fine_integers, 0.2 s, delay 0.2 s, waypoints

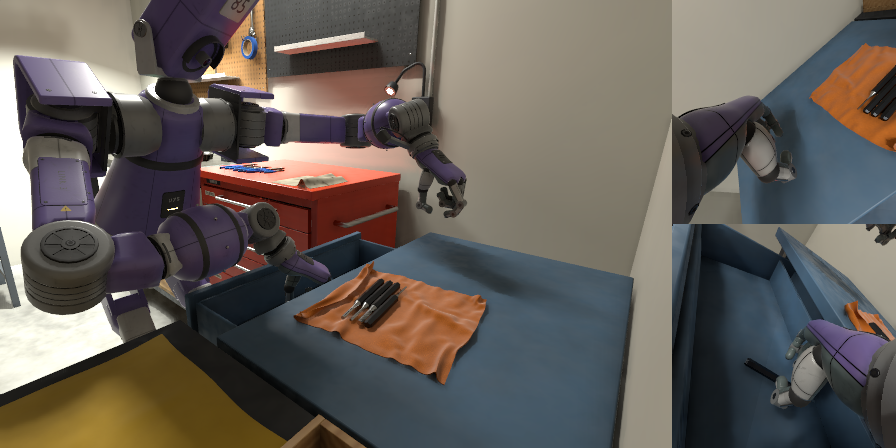R 385 107 770, 0 0 -100, 62 79 0, 18, tips 17 23 107, 17 70 108, 7 43 74, -10 41 66. L 559 306 963, 0 0 -100, -99 14 0, 15, tips 17 -25 106, 17 -68 108, 7 -44 75, -10 -40 66. Base. Camera 865 -380 1156, -62 73 -28, 76 65 1
38494,10738,76993,-10283,-29658,-29,1845,1684,2343,10651,1704,7032,10770,658,4342,7441,-987,4063,6557,55924,30582,96258,20609,-23704,-15,1545,1727,-2539,10645,1722,-6812,10763,661,-4357,7468,-989,-3995,6614,0,0,0

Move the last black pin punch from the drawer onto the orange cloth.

38546,10639,73928,-10285,-29658,-25,1809,1678,2337,10650,1705,7038,10766,658,4343,7451,-987,4012,6406,55884,30595,96217,20615,-23706,2,1670,1720,-2522,10650,1700,-6892,10771,662,-4359,7479,-988,-3983,6593,-43,-16,-4
